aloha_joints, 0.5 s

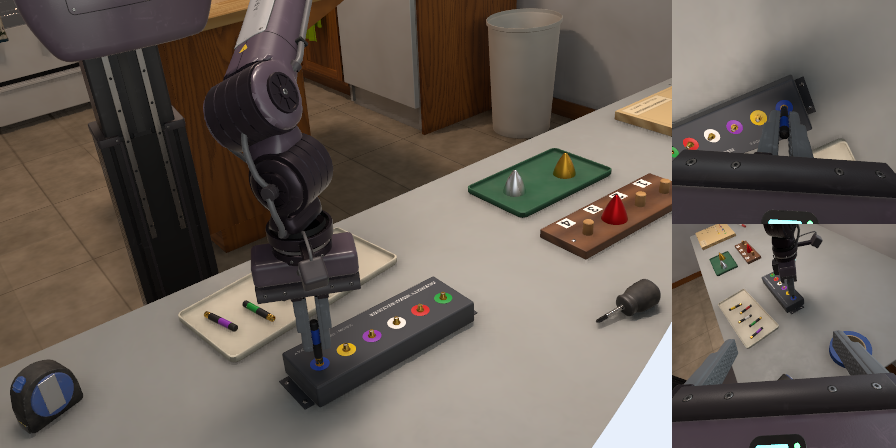R joints 65 82 -70 98 -50 45 -130, 496 -283 1076, 21 83 -52, 95 -31 -10, 110. L joints 87 -6 -128 39 -62 26 -57, 608 37 871, 0 0 -100, -35 -94 0, 9. Torso joints 791. Camera 1208 -175 1383, -80 34 -50, 44 89 -11
[1.511, -0.112, -2.227, 0.678, -1.074, 0.448, -0.999, 0.08, 1.128, 1.438, -1.219, 1.702, -0.867, 0.788, -2.271, 1.00, 0.791]

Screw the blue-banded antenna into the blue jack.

[1.518, -0.116, -2.244, 0.681, -1.064, 0.461, -2.094, 0.00, 1.127, 1.439, -1.219, 1.704, -0.867, 0.788, -2.270, 1.00, 0.791]
